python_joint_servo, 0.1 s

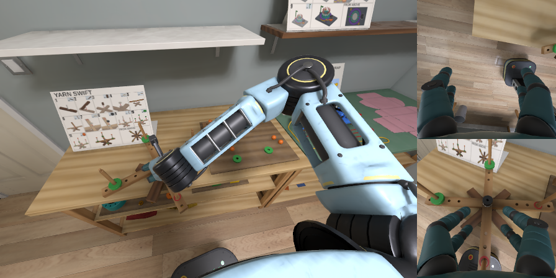R joints 108 18 -110 126 -130 71 12, 434 37 184, 65 22 -73, 32 -95 -1, 53, tips 19 -34 131, 19 35 131, -19 34 131, -19 -34 131. L joints 110 80 -91 83 -89 109 -87, 430 517 282, 0 0 -100, 0 -100 0, 112, tips 19 66 131, 19 -66 131, -19 -66 131, -19 66 131. Torso joints 691. Base. Head -19 46. Camera 129 -24 591, 65 -23 -73, -33 -94 0
right.servo_j([1.887, 0.322, -1.924, 2.203, -2.271, 1.235, 0.205])
right.gripper.move(0.053)
right.move_thumb(0.019, -0.034, 0.131)
right.move_index(0.019, 0.035, 0.131)
right.move_middle(-0.019, 0.034, 0.131)
right.move_ring(-0.019, -0.034, 0.131)
left.servo_j([1.921, 1.400, -1.587, 1.447, -1.551, 1.906, -1.521])
left.gripper.move(0.112)
left.move_thumb(0.019, 0.066, 0.131)
left.move_index(0.019, -0.066, 0.131)
left.move_middle(-0.019, -0.066, 0.131)
left.move_ring(-0.019, 0.066, 0.131)
torso.move(0.691)
base.move(0.000, 0.000, 0.000)
head.move(-0.338, 0.811)

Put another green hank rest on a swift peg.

right.servo_j([1.919, 0.462, -1.946, 2.307, -2.238, 1.370, 0.319])
right.move_middle(-0.019, 0.035, 0.132)
left.servo_j([1.922, 1.400, -1.587, 1.447, -1.552, 1.906, -1.521])
head.move(-0.339, 0.811)
